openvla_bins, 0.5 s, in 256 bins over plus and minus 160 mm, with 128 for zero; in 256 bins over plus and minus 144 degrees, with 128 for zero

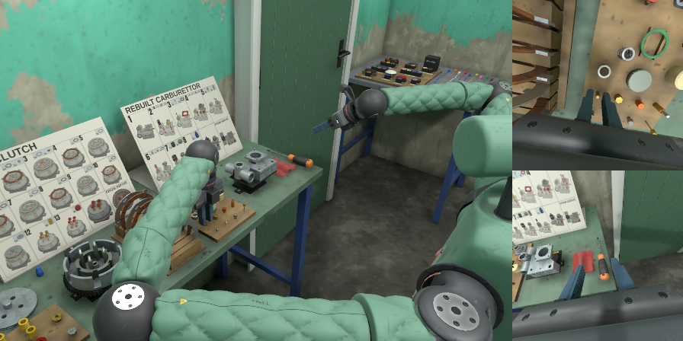R 223 -151 1437, -63 26 73, 62 -39 68, 48. L -146 140 1214, -2 85 52, 61 -40 68, 16. Base. Camera 1626, 2 -86 -52

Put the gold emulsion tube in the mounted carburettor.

128 128 128 128 128 128 111 128 124 125 128 128 128 1 128 128 128
